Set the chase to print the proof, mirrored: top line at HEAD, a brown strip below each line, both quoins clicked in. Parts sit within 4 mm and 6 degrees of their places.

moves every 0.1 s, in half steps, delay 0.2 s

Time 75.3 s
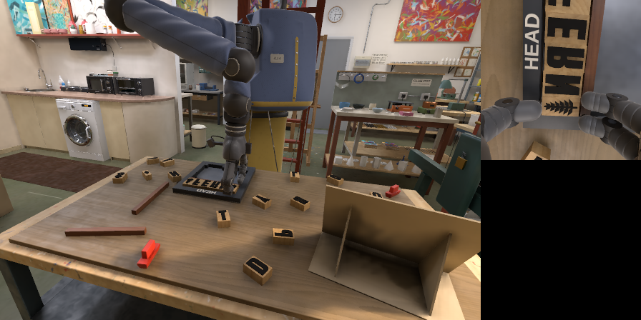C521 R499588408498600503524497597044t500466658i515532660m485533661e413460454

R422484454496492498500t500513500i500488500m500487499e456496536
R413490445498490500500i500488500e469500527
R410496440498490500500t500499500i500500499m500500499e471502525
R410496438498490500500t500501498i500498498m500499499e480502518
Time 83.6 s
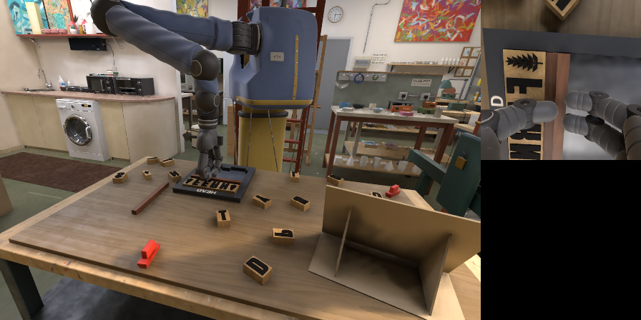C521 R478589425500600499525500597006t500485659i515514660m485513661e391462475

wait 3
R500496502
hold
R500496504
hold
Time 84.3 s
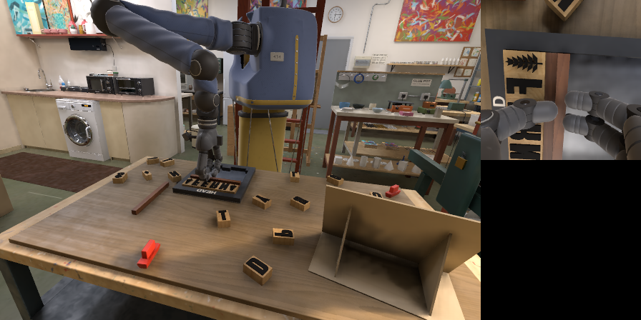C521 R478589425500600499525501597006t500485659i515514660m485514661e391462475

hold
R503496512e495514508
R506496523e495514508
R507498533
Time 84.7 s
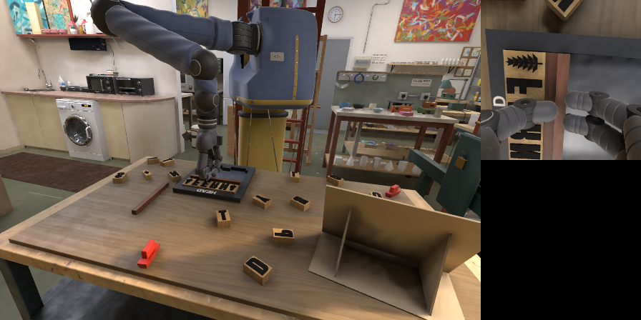C521 R478589425500600499525501597006t500485659i515514660m485514661e391463476

R510498539
R512504543
R512506543
R508506535
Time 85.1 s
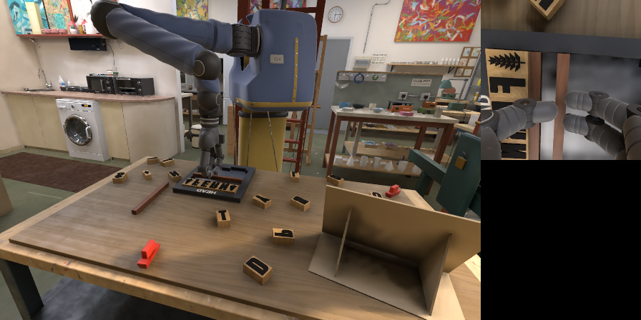C521 R479590432500600499525501597006t500485659i515514660m485514661e389464477

R506504523
R503502512
hold
hold
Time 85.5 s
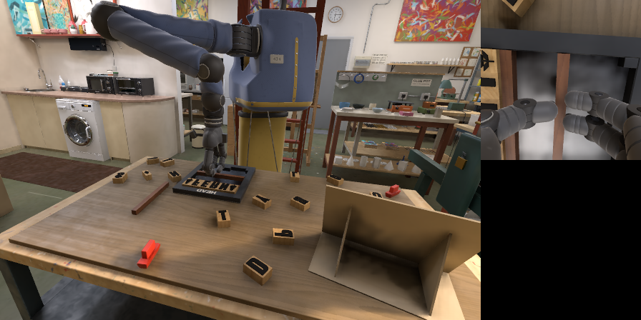C521 R481591438500600499525501597006t500485659i515514660m485514661e389465478

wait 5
Rt500505497i500496498m500496498
Rt500501500i500499500m500499500
R502498502t500499500i500501500m500501500
Rt500497500i500503500m500503500
hold
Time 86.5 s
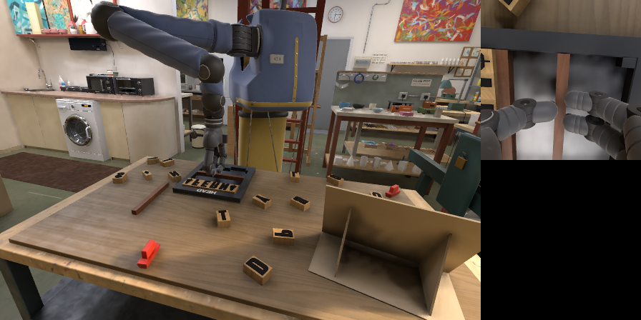C521 R481592438500600499525501597007t500485659i515514660m485514661e389466478

Rm500503500
hold
hold
R502496502m500500499
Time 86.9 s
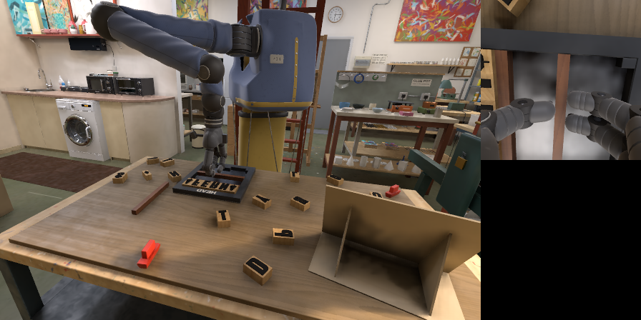C521 R481592438500600499525501597013t500482659i515516660m485517661e389466478

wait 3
R509482491
R519466474500498500500
R533464449502496500500
R548470427502496502500t500496500i500504500m500504500
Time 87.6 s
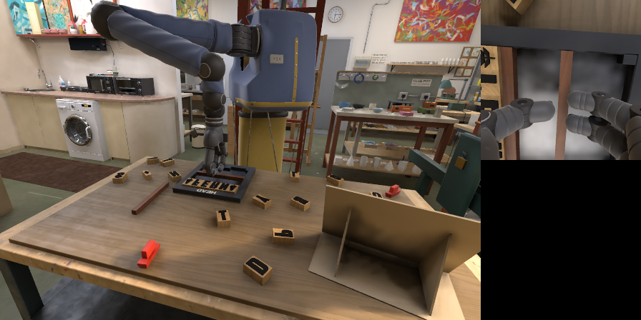C521 R483588435501600499524501597013t500482659i515516660m485517660e390464476

R558480412500496502500t500489500i500511500m500511500e565480432
R558490412500494500500
R556494411498494500500
R555494413498494500500
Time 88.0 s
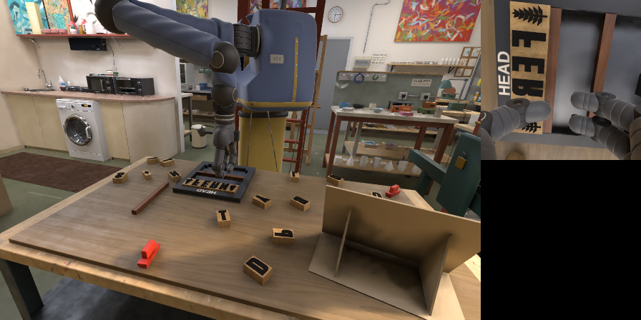C521 R494584417500600501521499598030t500473659i515525660m485525660e404460462

R556494411498496500500e572496445
R558496412498496500500e576496446
R558498412498494500500e576500450
R556498411498494500500
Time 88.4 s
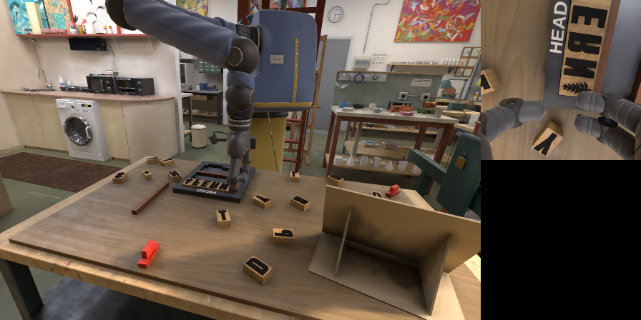C521 R506584396500600501517499599035t500471659i515527660m485528660e420459449

R555502413498494502500
R556500411
R556502411496496500500e589508459
R555502413496494500500e588506463
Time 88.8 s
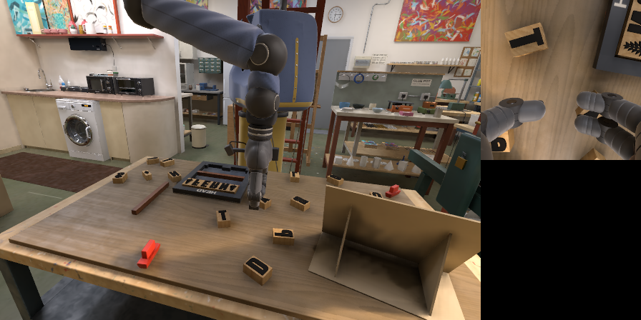C521 R518584376500600501513499599035t500471659i515527660m485528660e439460438

R548504423496494500500
R541508436498496500500
R526508459
R514508479
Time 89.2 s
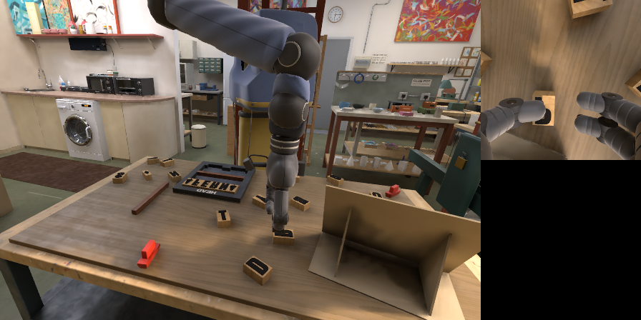C521 R529586358500600501509499600035t500471659i515527660m485528660e457462431

R505502494
hold
hold
hold
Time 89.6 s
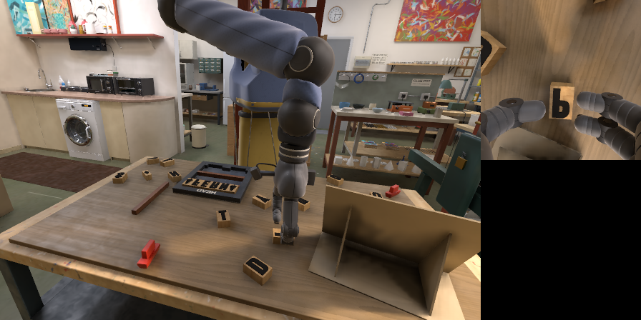C521 R531587355500600500509500600035t500471659i515527660m485528660e461463430

R502504504
R500508504
R500510504
R500508504t500506500i500495500m500496500
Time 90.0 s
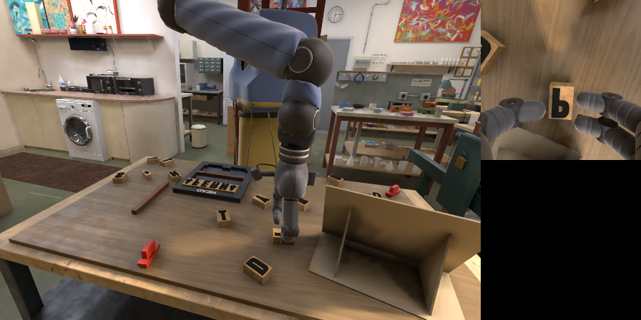C521 R531589355500600500509500600035t500471659i515527660m485528660e461464430

R500506504t500507500m500495500
R502502502i500495500m500495500
Rt500503500i500495500m500495500
Rt500497500i500499500m500499500
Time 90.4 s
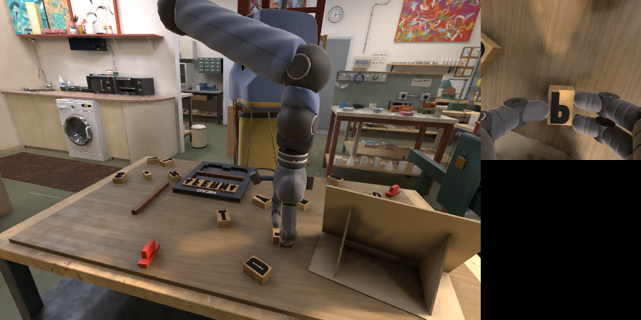C521 R531591355500600500509500600025t500476659i515523660m485523660e461465430

Rt500501497i500497498m500497498
Rt500506496i500494497m500495497
Rt500511495i500490496m500491496
R502494504
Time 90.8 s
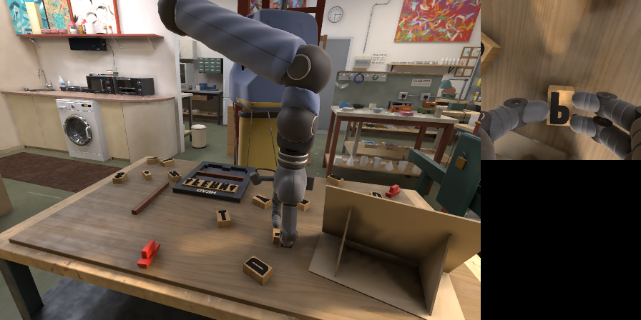C521 R531591355500600500509500600024t500475658i515522660m485522660e461465430

hold
hold
R493478513500508500500t500512494
R479462528500516500500
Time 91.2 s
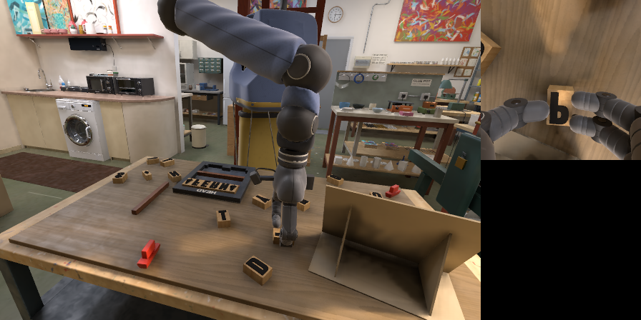C521 R531591355500600500509500600024t500475659i515521660m485521660e461465430

R458462552500532500500
R442474574500546500500e414498531
R433478583500552500500e405494538
R431480585500554500500e413476541
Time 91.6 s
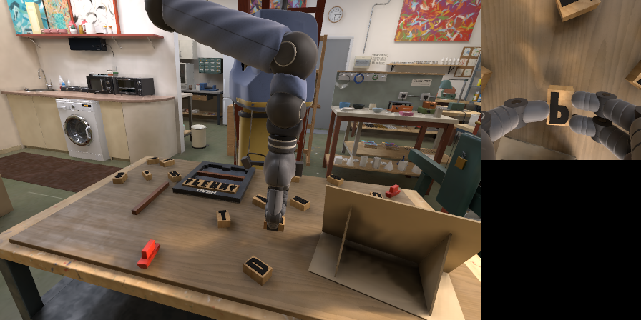C521 R522584366500600499532500595024t500475659i515521660m485521660e445462435

R432482587502556500500e417480544
R432482589502556500500e410498551
R432484589502556500500e410504555
R430488589502556500500
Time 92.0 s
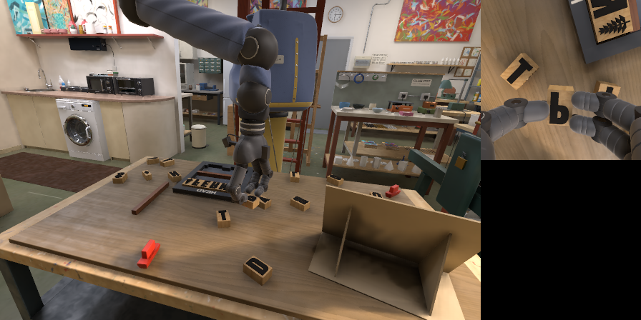C521 R507580384500600498568501574024t500475659i515521660m485521660e424458446

R431490587502556500500
R431496587504556500500
R433498585502554500500e425512566
R432500587502554500500e424510572
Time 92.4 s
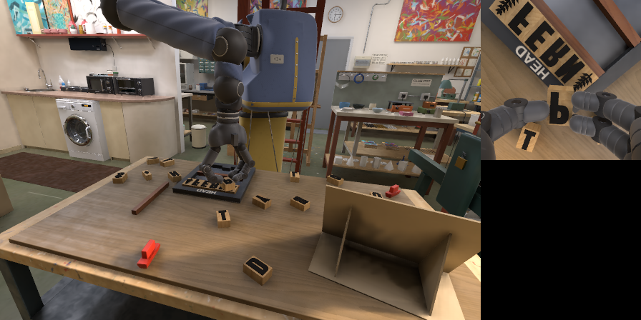C521 R491579403500600499592500539024t500475659i515521660m485521660e405461461

R432500587502556500500e426514577
R433500585502554500500e434516577
R440506578502548500500
R449510565502540500500
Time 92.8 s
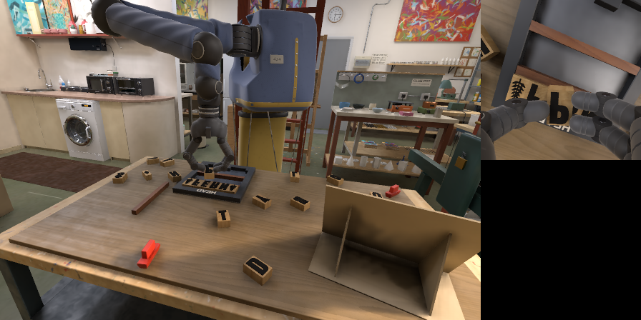C521 R476580422500600499600500497024t500475659i515521660m485521660e389463478

R467512543502528500500
R486512523502514500500
R497506508
hold
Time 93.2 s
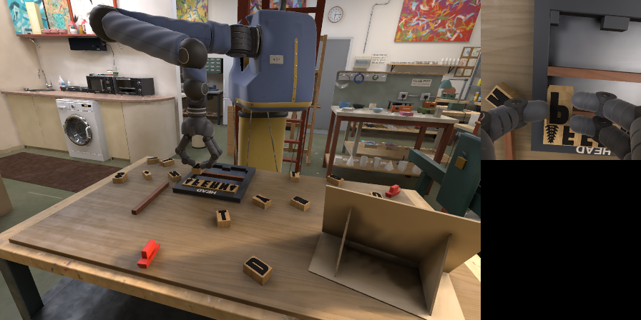C521 R468583432500600500597500475024t500475659i515521660m485521660e381466488

R502496502500500502500
hold
hold
R504500504
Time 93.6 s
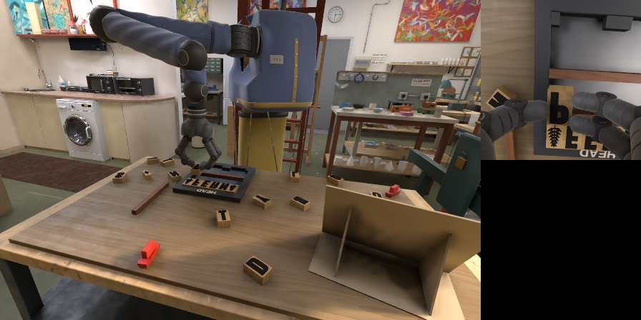C521 R468583432500600500597500475024t500475659i515521660m485521660e382466488

R507506507500500502500
R506512505
R502518502
R500520504
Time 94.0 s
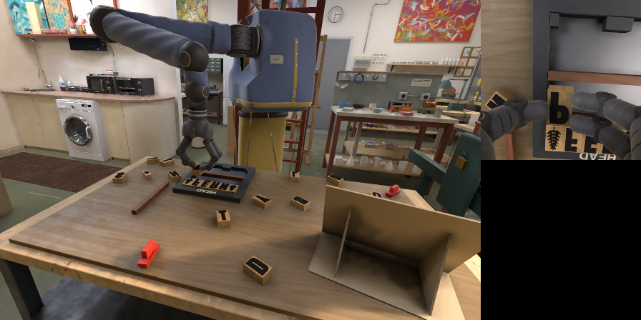C521 R468585433499600500597501475024t500475659i515521660m485521660e382466486

R498518504
R495512506
R495506506t500509495i500493497m500494498
R498500504t500503498i500498499m500498499
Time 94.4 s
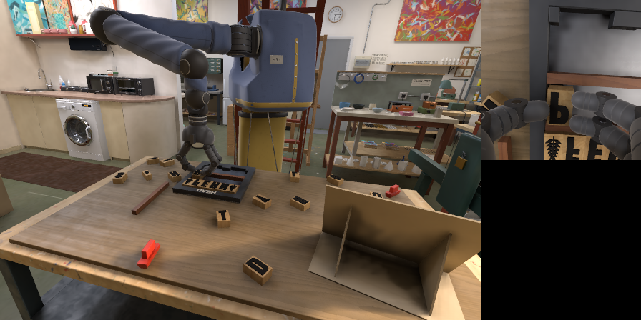C521 R468589433499600500597501475024t500475659i515521660m485521660e382468486

R500498502t500499500i500501500m500501500
Rt500497500i500502500m500502500
Ri500502500m500502500
Rt500498500i500502500
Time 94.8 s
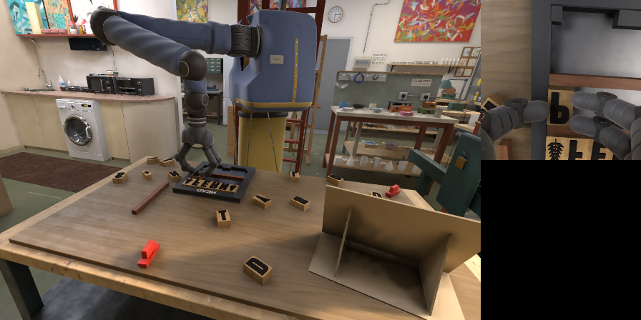C521 R467590433499600500597501475025t500475659i515522660m485522660e382468487

Rt500501500
Rt500501500
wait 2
R514478497500502500500e507492493
R533462487500506500500e512486479
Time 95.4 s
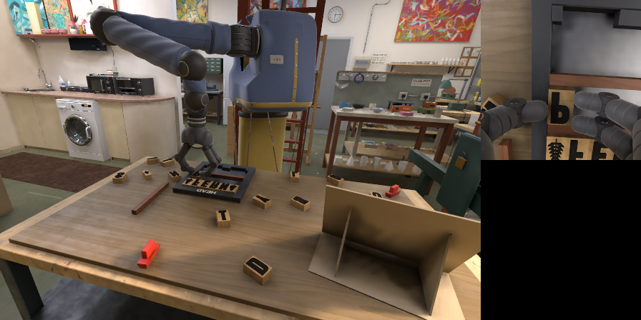C521 R467590433499600500597501475028t500474659i515524660m485524660e382468487

R563468472500512498500e539486450
R589484461500518498500t500497500i500504500m500504500e560492426
R604490453500520500500t500491500i500510499m500510500e573492413
R606494451500520500500t500491500i500509500e577496416
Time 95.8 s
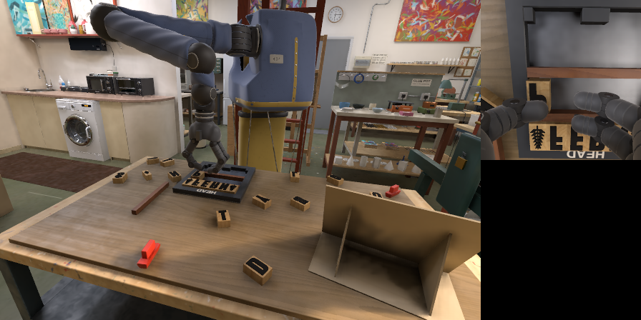C521 R480584427500600500594500467029t500473659i515525660m485525660e391465476

R606494453498520500500i500506500e583498420
R603494455498520500500
R605496455498520500500e592490427
R606498453498520500500e600478430
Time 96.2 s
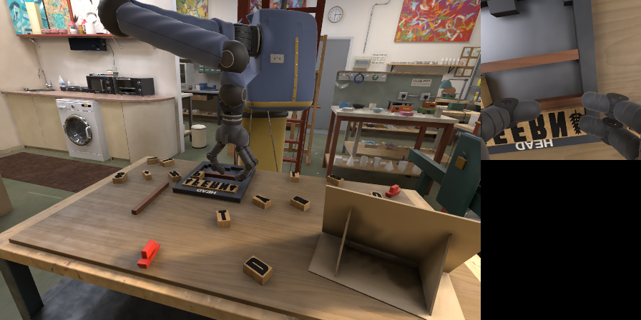C521 R503584416500600500588501452047t500464659i515533660m485533660e410464456

R606496451498520500500e597486438
R606498453498520498500e594498446
R605502455498520498500
R601504454498520500500
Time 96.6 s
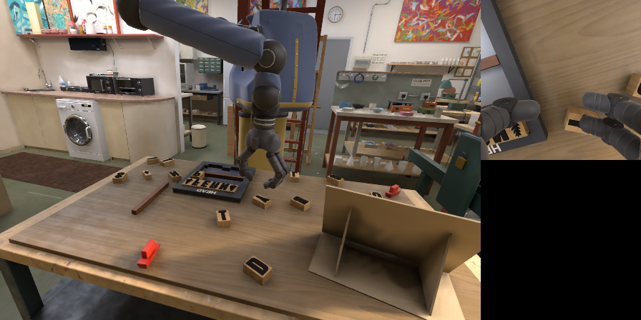C521 R526584405500600500579501439047t500464659i515534660m485534660e432460441

R593508459500518500500
R580508466498516498500
R553508477498510500500e550512481
R525508491498506500500e527506491
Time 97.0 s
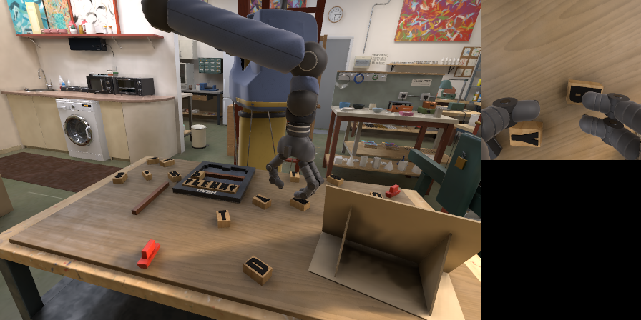C521 R546586395500600501570501429047t500464659i515534660m485534660e452464433

R510504499
hold
hold
hold
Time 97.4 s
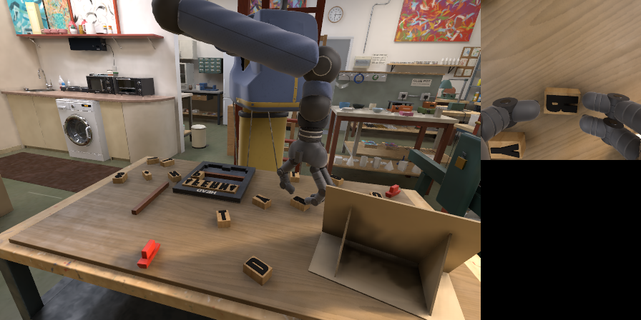C521 R550588393500600500568500427047t500464659i515534660m485534660e456464431

R502502502
R504508502
R502510502
R502508502t500504500i500496500m500496500
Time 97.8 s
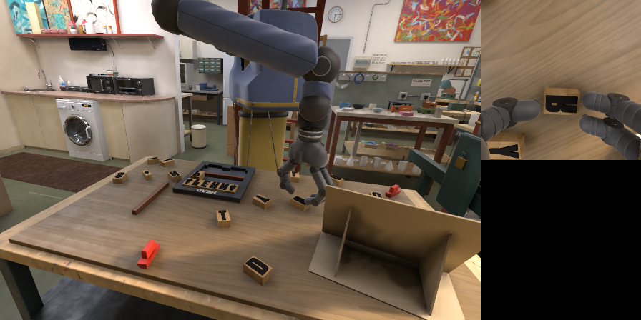C521 R550589393500600500568500427047t500464659i515534660m485534660e456465431

R502506502i500495500m500495500
Ri500495500m500495500
Ri500499500m500499500
Rt500504499i500498499m500499499
